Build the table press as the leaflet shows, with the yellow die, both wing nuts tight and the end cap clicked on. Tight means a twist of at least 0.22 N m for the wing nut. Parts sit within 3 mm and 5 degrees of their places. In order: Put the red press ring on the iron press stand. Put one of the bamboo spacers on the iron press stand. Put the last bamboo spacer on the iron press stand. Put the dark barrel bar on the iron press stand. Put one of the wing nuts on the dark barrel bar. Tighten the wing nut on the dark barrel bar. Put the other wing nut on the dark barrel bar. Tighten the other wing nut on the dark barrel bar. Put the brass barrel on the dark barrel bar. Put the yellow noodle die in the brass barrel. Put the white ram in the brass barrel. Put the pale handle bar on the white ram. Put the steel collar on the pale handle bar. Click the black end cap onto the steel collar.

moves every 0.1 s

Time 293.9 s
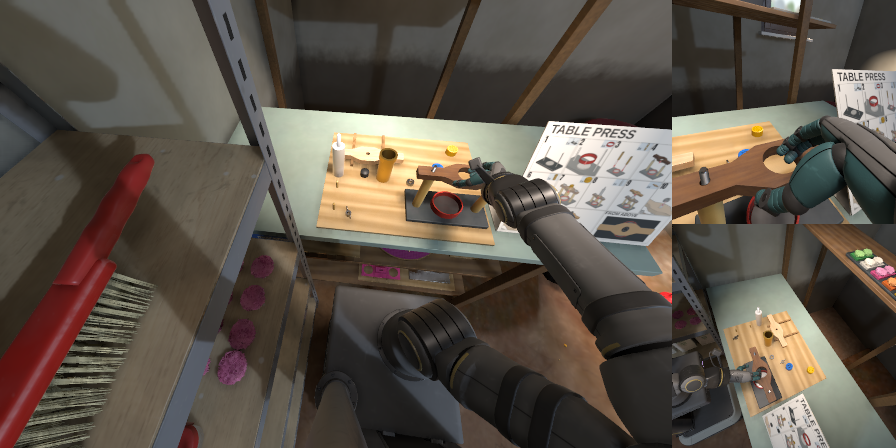C559 R579602343469577556582492557043t513511605i517567606m504566605e564556224

Rt500487501i498515501m500478483
Rt500481499i496519498m501472467
Rt500483498i496515497m501480464
Rm501491474
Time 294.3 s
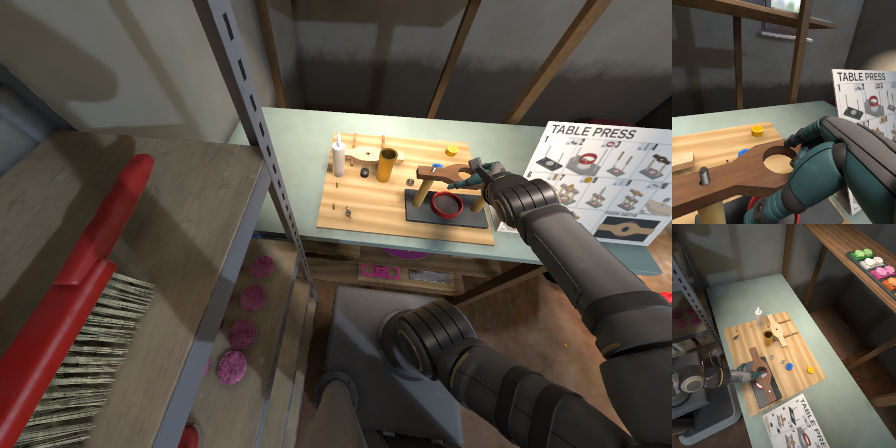C559 R579602343469577556582492557057t513493604i513586605m505537570e564556224

Rm500499489
Rm500500495
Rm500500498
R496498502499502500500t500509501i500494501e499499501
R489493504498504500500t500511501i500489501
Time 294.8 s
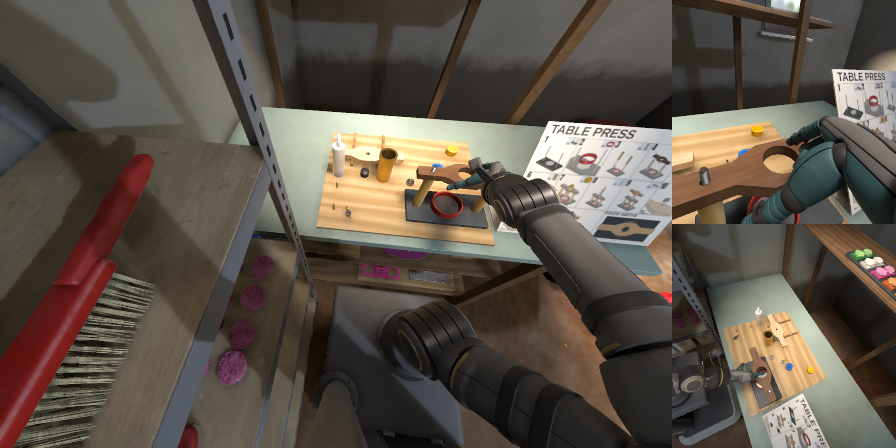C559 R579602343470577556582492556058t513491604i513587604m505537562e563556224

R478486510496509500500t500513501i500489501
R468480518494516501500t500512500i500488500
R463478526491522502500t500511500i500487500
R464481533489528502500t500512500i500488500
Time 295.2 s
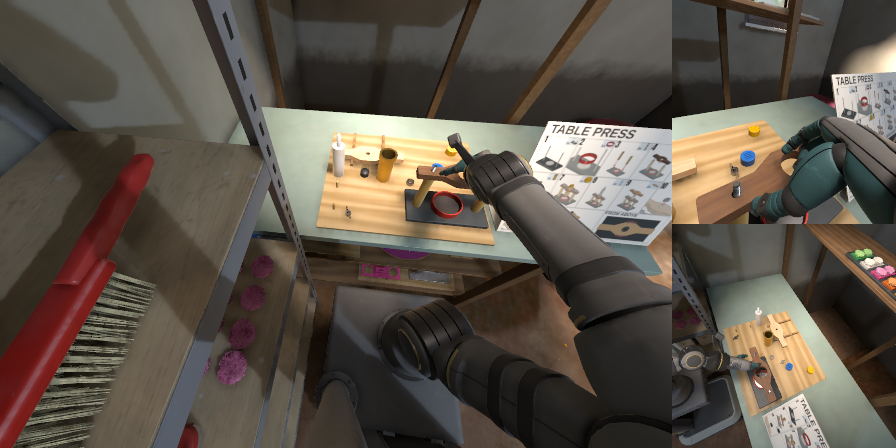C559 R570596348478581555590496543035t513507605i513572605m505537562e557550232

R471486538487531502500t500503500i500498500
R478492540487532502500t500510499i500492499m500500498
R485497541487533502500t500501500i500496500m501500500
R491501542487533502500t500502500
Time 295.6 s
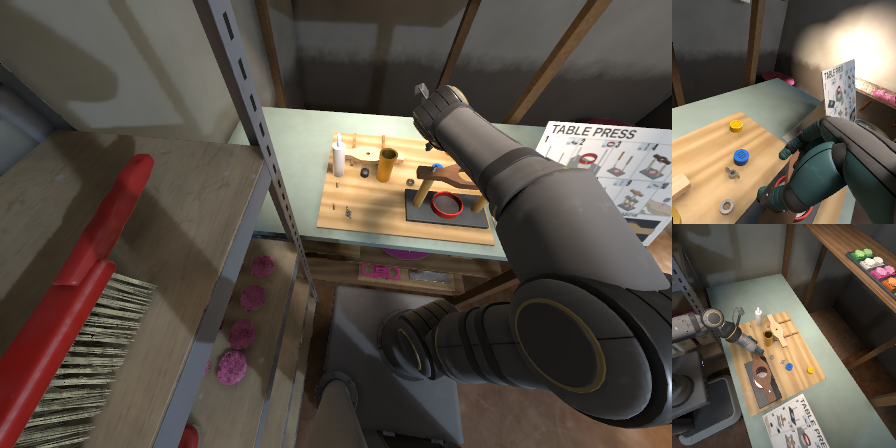C559 R563592360495588547600502508022t513516604i513563605m505537561e546543256

R495507543486533502500t500504500i500495500m500500501
R500514544486533502500t501513498i502488498m500500498
R505528541488529502500t500501500i500501500m499500500
R511545535491523501500t500497500m500500501
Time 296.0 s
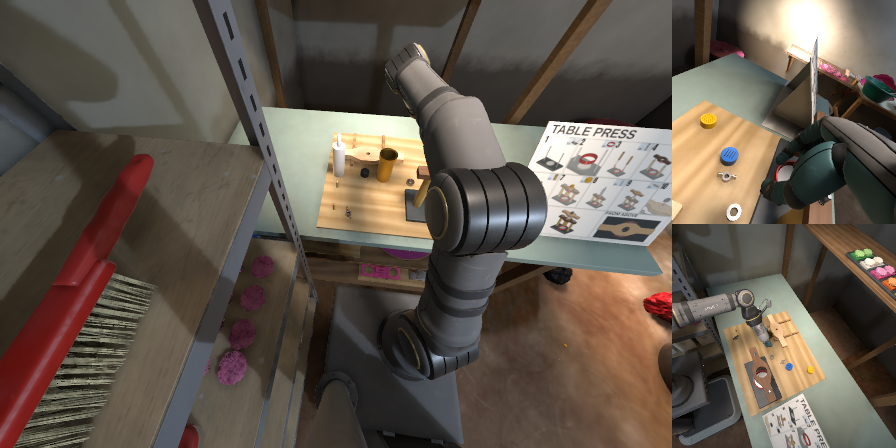C559 R563596374508595532595502469011t513523604i514555604m505537561e537550286

R518559528494516501500
R522568521496511500500
R524569516498507500500
R523566513499504500500
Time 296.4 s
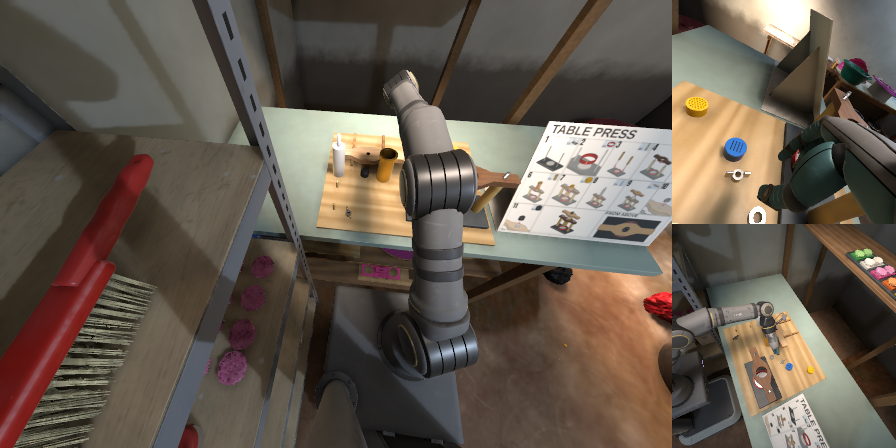C559 R569618382512596524589500454021t513517604i513562605m505537563e536562303

R520556510499503500500
R515542507
R510526504
R505513502
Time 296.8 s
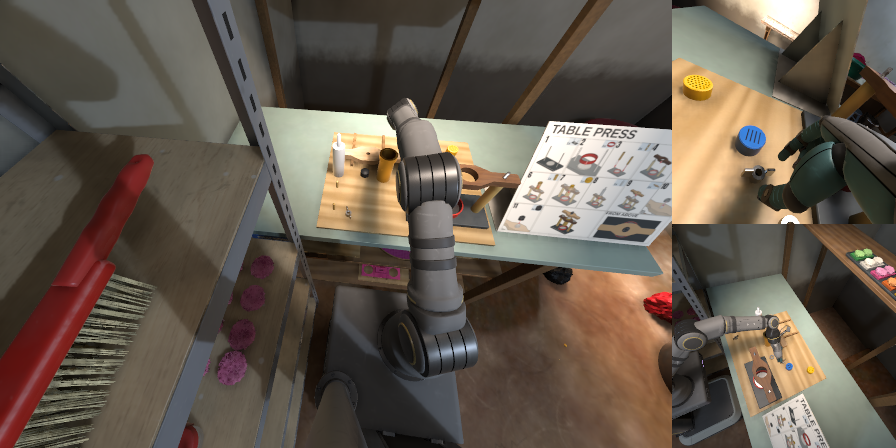C559 R574634384512597522588500452021t513516604i513562605m505537563e537569309

hold
hold
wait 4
R501499499
hold
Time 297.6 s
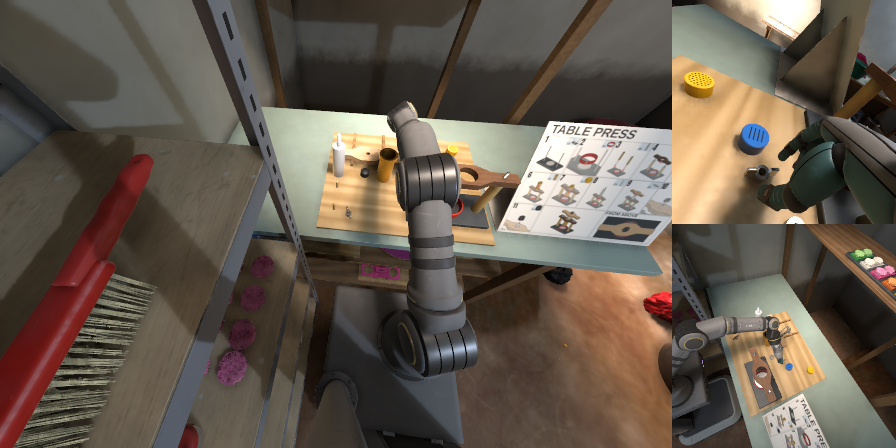C559 R575635385512597523588500452021t513516604i513562605m505537563e537569309

hold
hold
R502504501
R504509501
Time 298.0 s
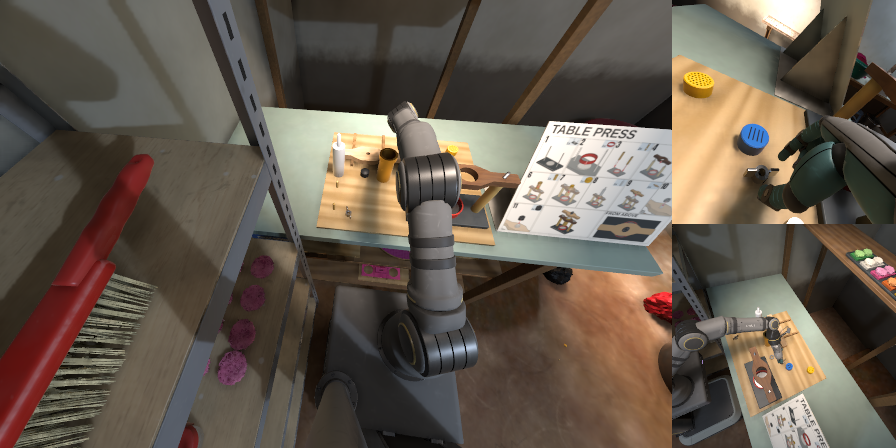C559 R575636385512597523588500452021t513516604i513562605m505537563e537569309

R506515502500501501500
R507517502
R506516502
R505513502
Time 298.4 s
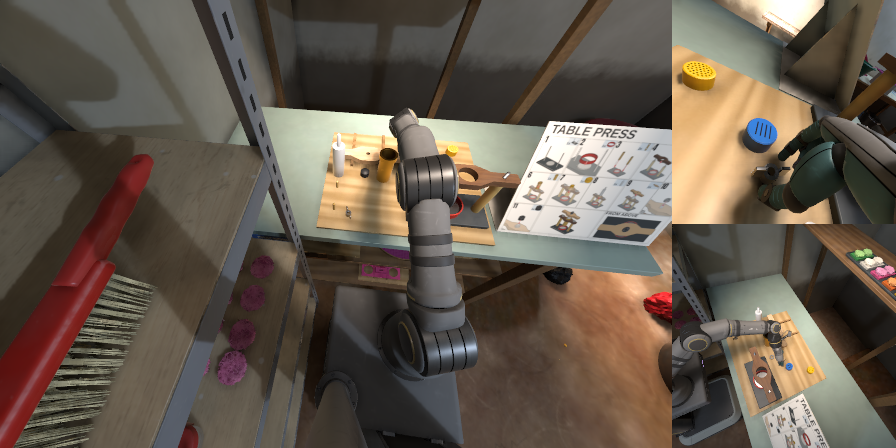C559 R577641385512597522587500451021t513516604i513562605m505537563e538571311

R503508502
hold
R501501500
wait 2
Rt500505500i500496500
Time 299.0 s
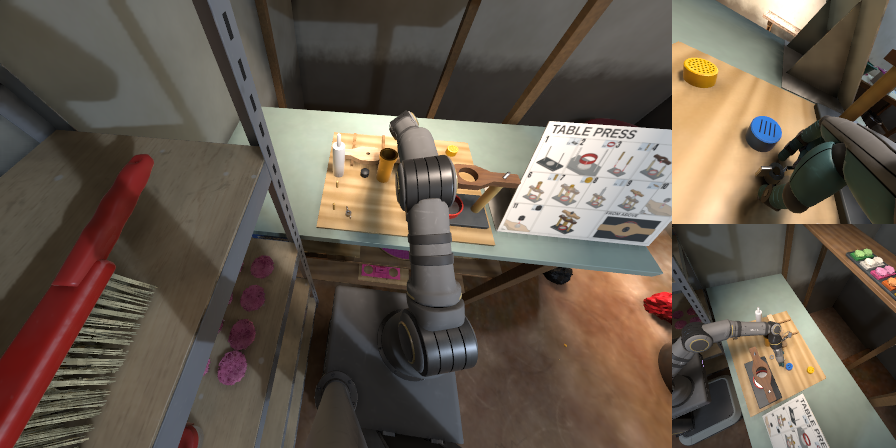C559 R578643386512597522587501451021t513516604i513562605m505537563e538573312

hold
Rt500505500i500496500
Rt500504500i500496500
Rt500504500i500496500
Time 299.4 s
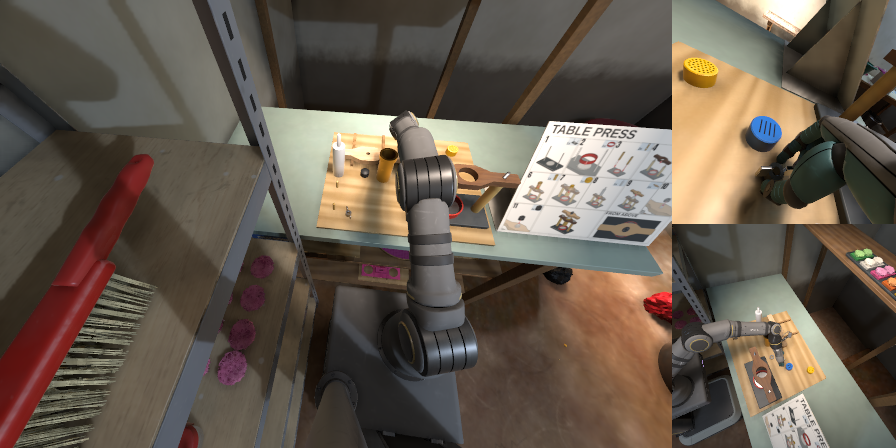C559 R578642386512597522587501451012t513522604i513558605m505537563e538573312

Ri500496500
Rt500503500i500496500
Rt500504500i500496500
Ri500495500
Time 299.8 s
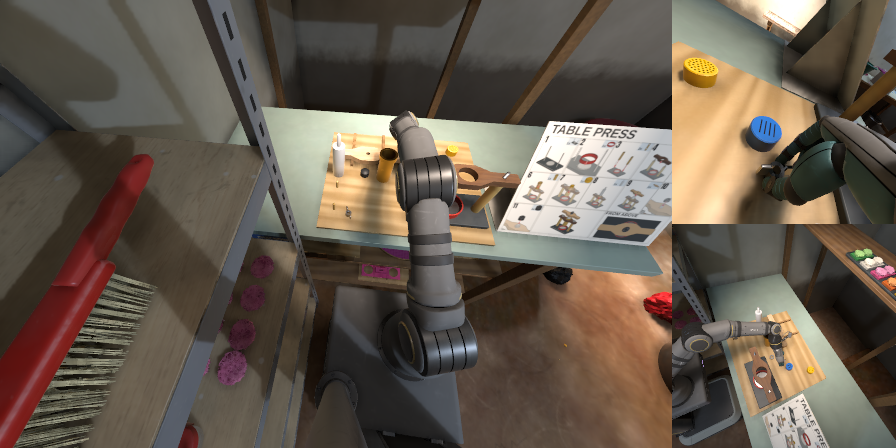C559 R578642386512597522587501451007t513525605i513554605m505537563e538573312

Rt499502500i500495500
Rt500503499i501496499m500500499
Rt500508497i501492497m500500497
Rt501513496i502489496
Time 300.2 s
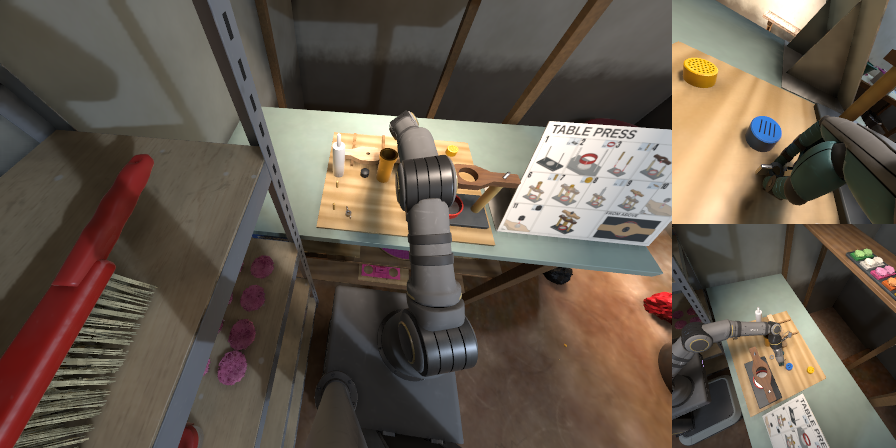C559 R578643386512597522587501451006t513526604i513551605m505537561e538573312

Rt501512496m500500497
R501496499t501512496i502489496m500500497
R501488499500499500500
R503477497500495500500t501511497m500500497
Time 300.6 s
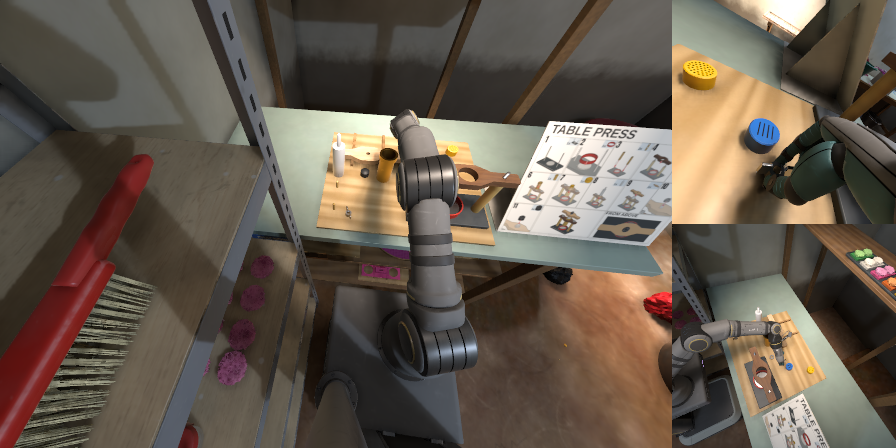C559 R578641385512597522588500452005t513527604i513551605m506537558e538572311

R506466493500488500500
R510456489500480500500
R513448484500473500500m500500498
R516445482500469500500
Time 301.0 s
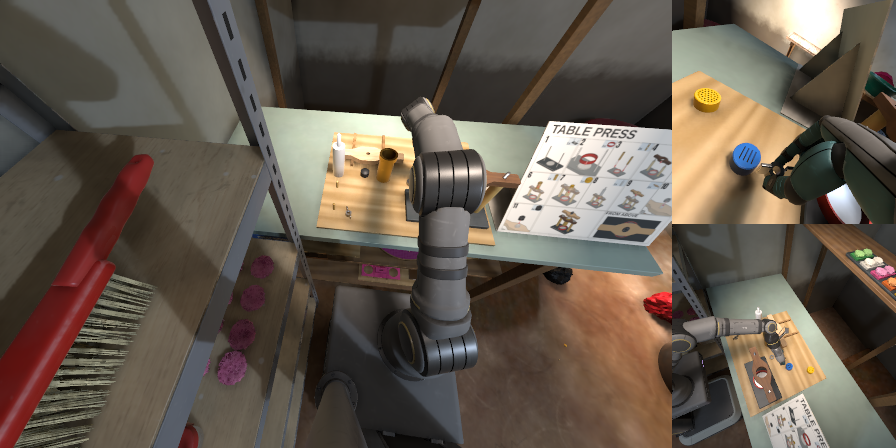C559 R581626382506597525597501474005t513527604i513551605m506537555e539561302

R517445480500467500500
R517450480500467500500m500500498
R517457480500467500500
R516464481500467500500
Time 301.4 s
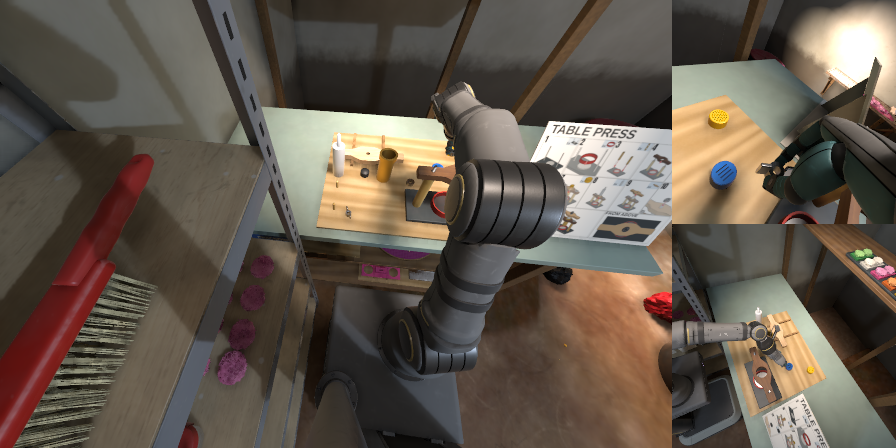C559 R586610375496597525599501512005t513527604i513551605m506537553e544549285

R516471481500466500500
R516476481500466500500
R517481481500466500500
R517484482500466500500
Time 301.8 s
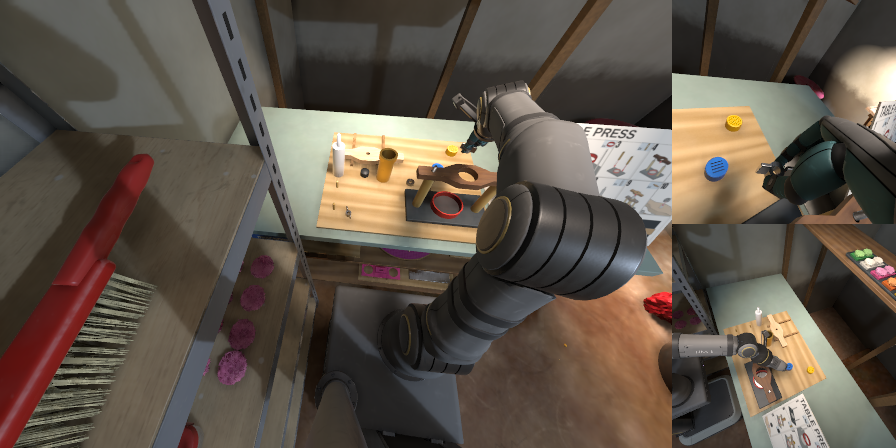C559 R591602369486597522587502549005t513527604i513551605m506537553e547545272

R517488482500466499500
R517490482501466499500
R517492482501466500500
R517492482501466500500
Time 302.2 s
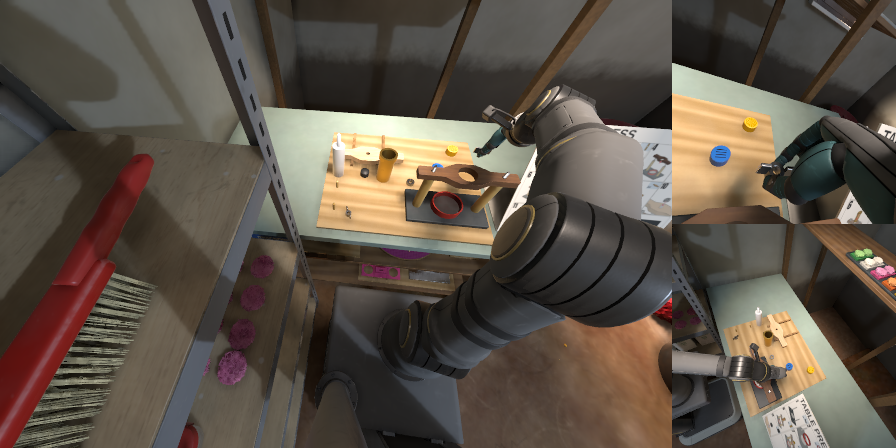C559 R596599362479597515562501579005t513527604i513551605m506537553e549544268

R516492483500465500500
R515492483501465500500
R515492483501465500500
R515493482501465500500
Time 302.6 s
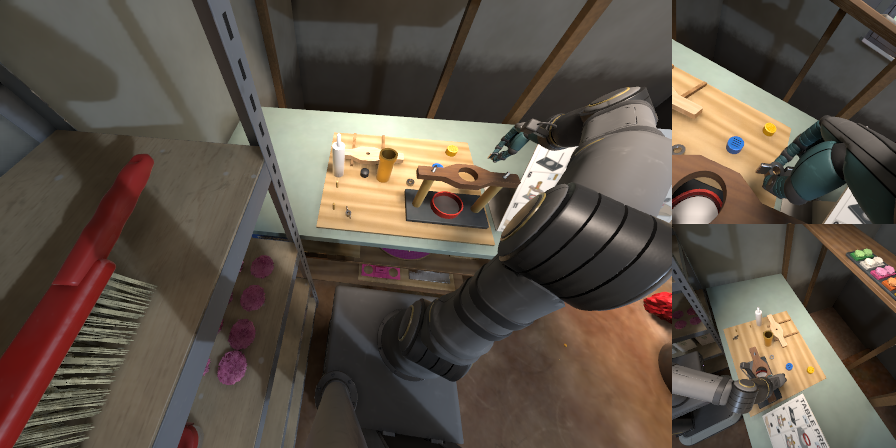C559 R601596356475597506526501596005t513527604i513551605m506537553e553545271

R515493482501465500500
R515494482500465500500
R515494483500466500500
R513497485500471500500
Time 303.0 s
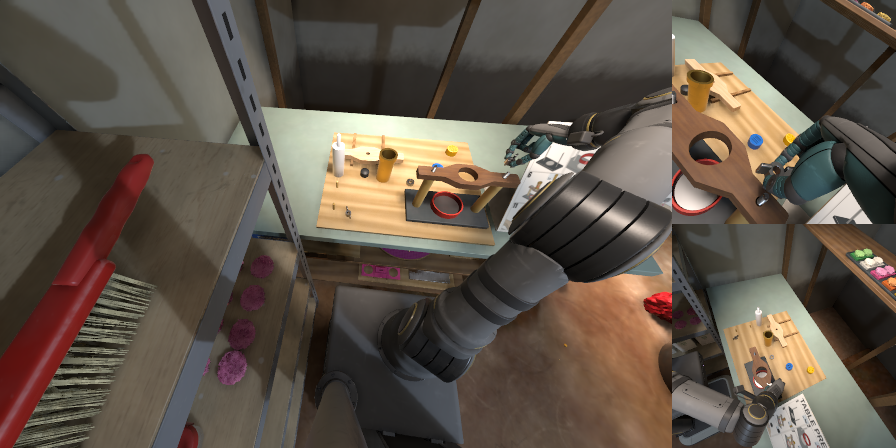C559 R606594349475597496487501599005t513527604i513551605m506537553e561548278

R509503489500479500500
R505506494500488500500
hold
R501502499500498500500
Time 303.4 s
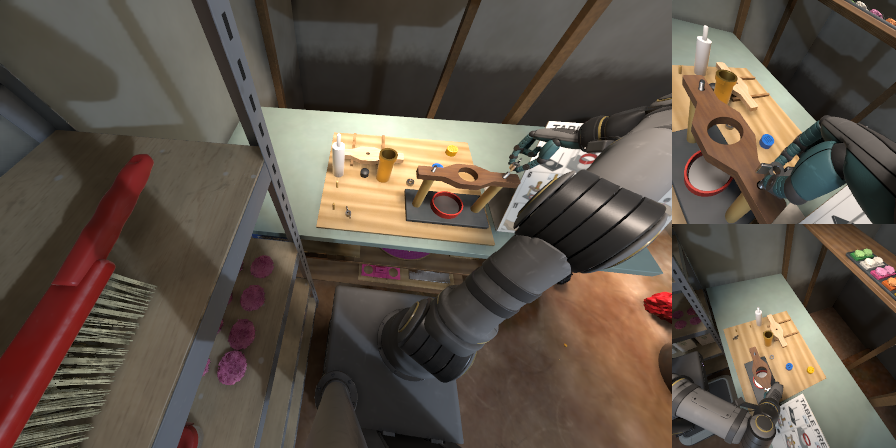C559 R607596347475597493473500596005t513527604i513551605m506537553e565551281

hold
hold
hold
R500504501
R500507502
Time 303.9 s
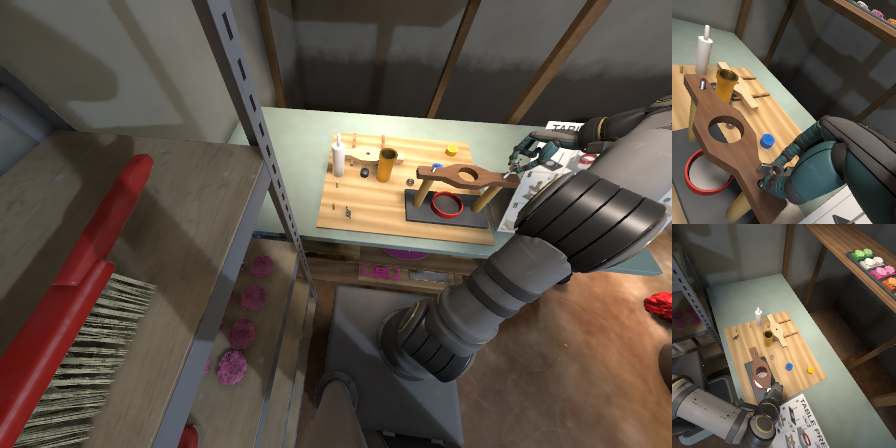C559 R608596347475597493472500596005t513527604i513551605m506537553e566551281

R500510502
R500510501
R500509500
R500509500
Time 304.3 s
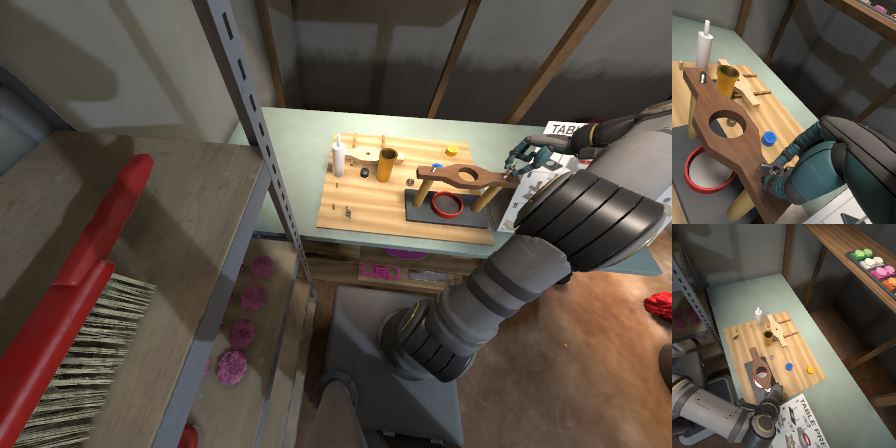C559 R607600347475597493472500596005t513527604i513551605m506537553e566551281

R500508500
R500509500
R500507500499503500500
R500505500500507500500
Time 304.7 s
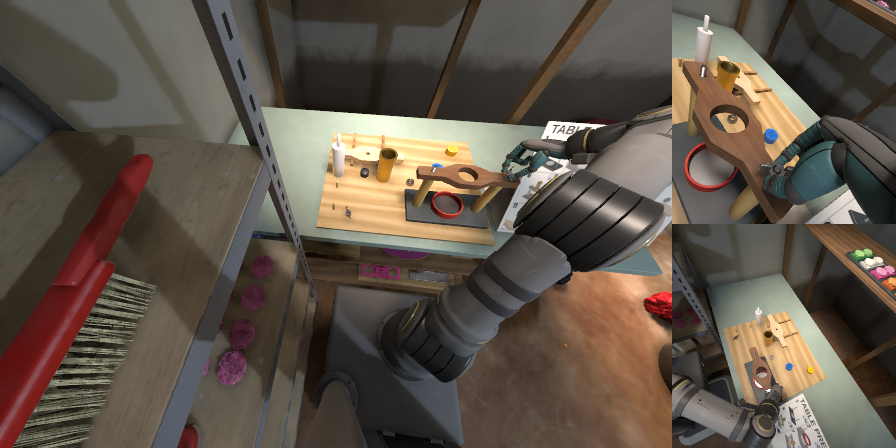C559 R607602347475597493474501596005t513527604i513551605m506537553e566551281

R500503499500517500500
R500502499500527500500
R500502499500534500500
R500502498500536500500
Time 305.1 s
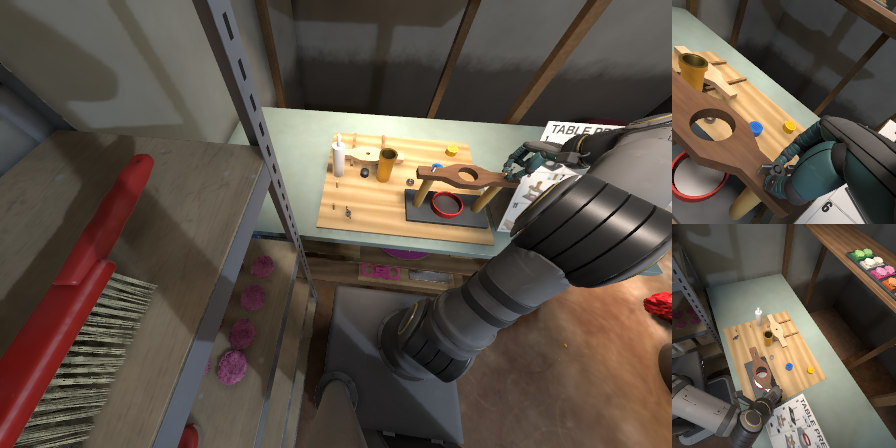C559 R608603347474597500503500600005t513527604i514551605m506537553e560548276

R500501499500532500500
R500501499500526500500t502512497i501490497m500501499
R500501499500517500500
hold
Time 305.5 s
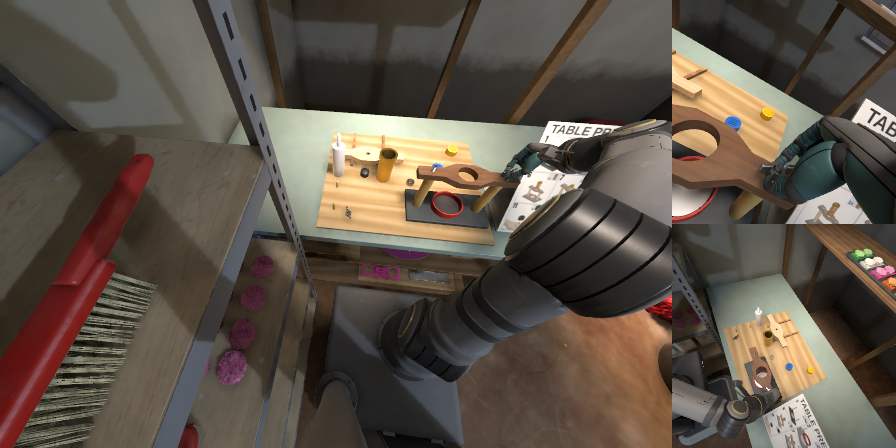C559 R608602347475597508531500595005t513527604i513552605m506538552e554545269

hold
R500502501
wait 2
Rt501506498i501494498
Rt500501500i500500501
Rt500499500i500501500
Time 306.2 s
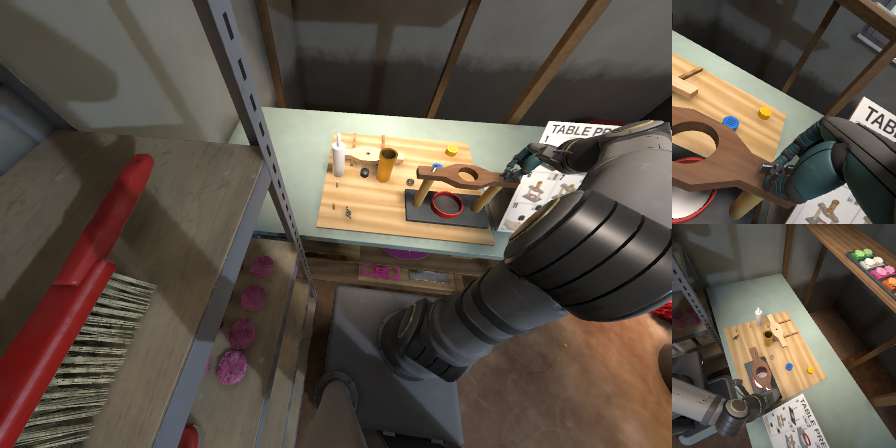C559 R608602347476597508532500595006t513527604i513553605m506538552e554545269

Rt500498500i500502500
Rt500498500i500502499
Rt500497500i500503500
Rt500491500i500508500m500499504
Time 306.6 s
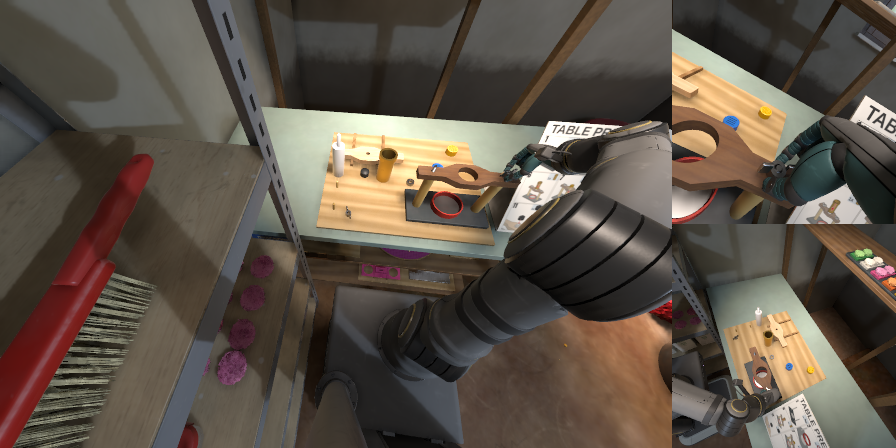C559 R607603347475597508532500595010t513524605i513555605m506538552e554545269

Rt500486500i500513500m500498506
Rt500483500i500517500m500499507
Rt500485500i500514500m500500506
hold
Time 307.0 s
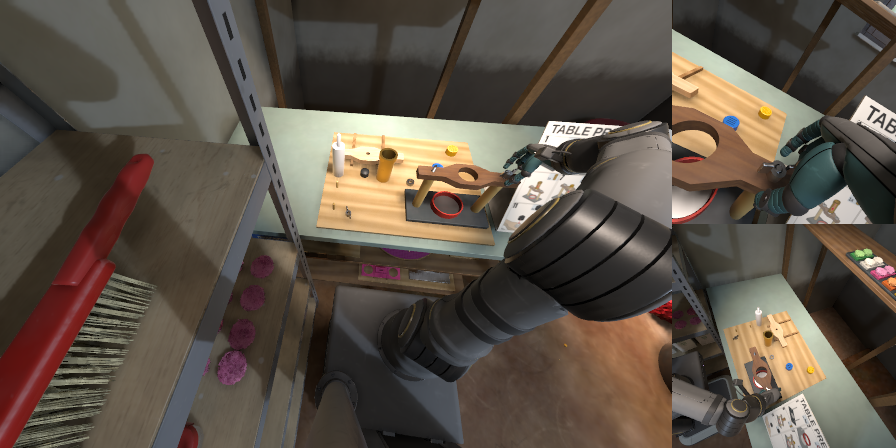C559 R607603347475597508532500595034t513508605i513572606m506536559e554545269

Rm500500503
hold
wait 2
R500499500
R500498500500494498500
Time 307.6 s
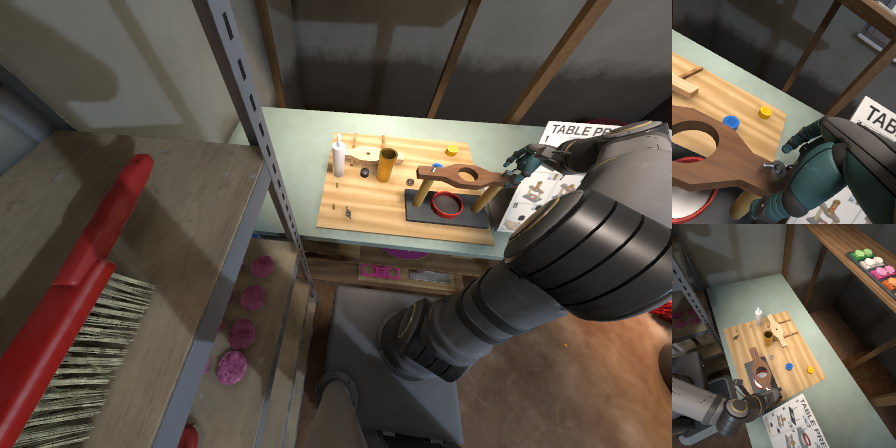C559 R607603347475597508532500595040t513503605i513575605m506536562e554545269

R500497501500483495500
R499497501500473491500
R499498502501467490500
R498499501501465489500
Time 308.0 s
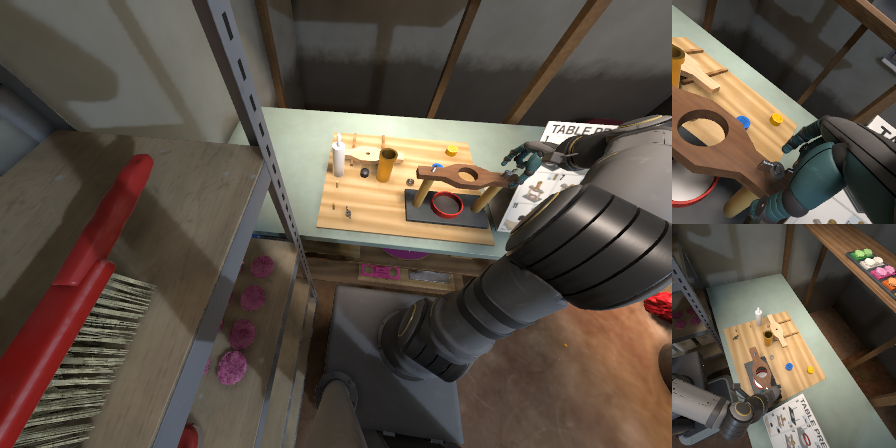C559 R607602347482598503508499600040t513503605i513575605m506536562e556546271

R498499501501465489500
R497499502501465489500
R494499503501465489500
R491499505501471491500
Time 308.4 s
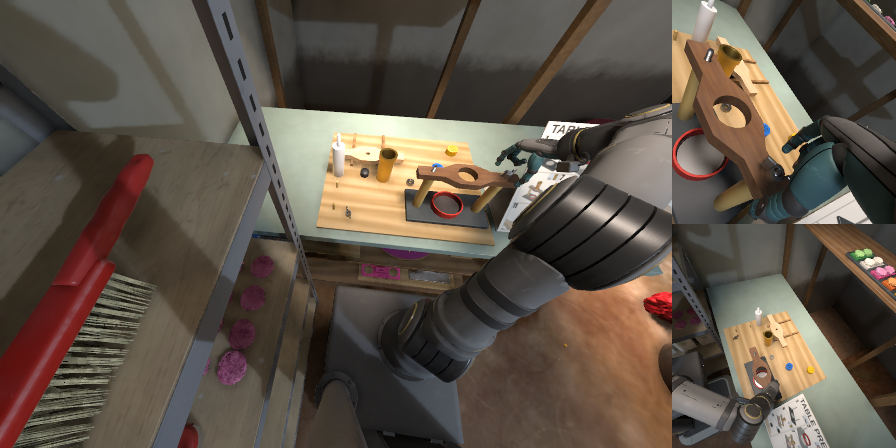C559 R607602347495600499467499594040t513503605i513575605m506536562e560548276

R489499506
R487499507501492498500
R487498508
R486498510
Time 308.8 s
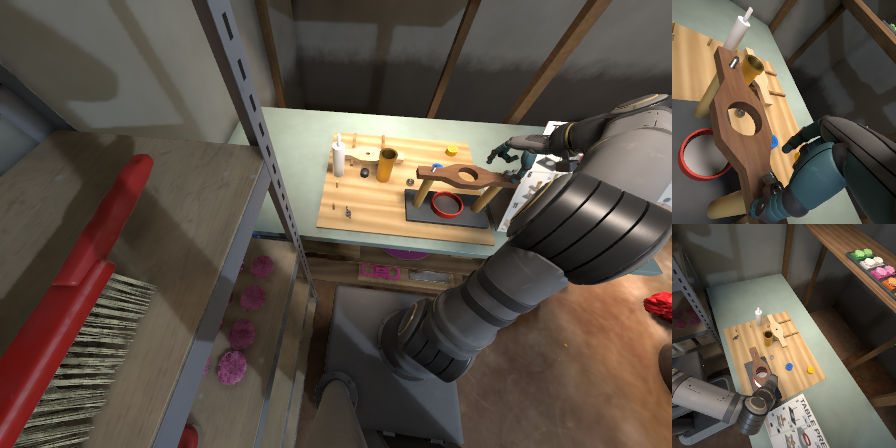C559 R603601349500600500452500588040t513503605i513575605m506536562e559548277

R484499512
R485500516
R490500523
R500500526
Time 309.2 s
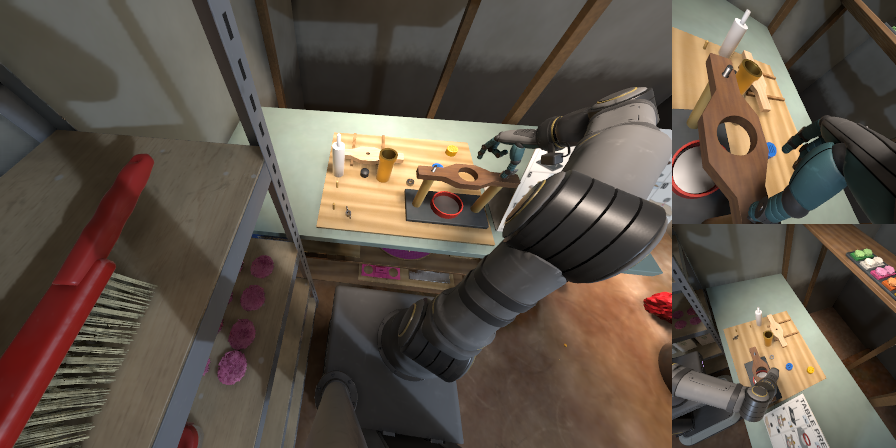C559 R598601354500600500452500588043t513500604i513575605m506536562e558548278

R511501524
R521501515t499505500
R527501504
R526500492
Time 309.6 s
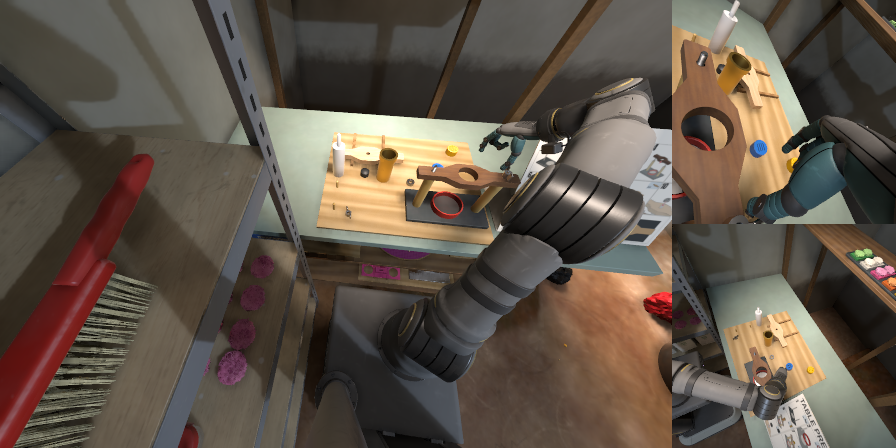C559 R603601360499600500453500588039t516504605i513575605m506536562e563552284

R520500482t496501500
R511500476t495499500
R499500473
R488501477t498496500
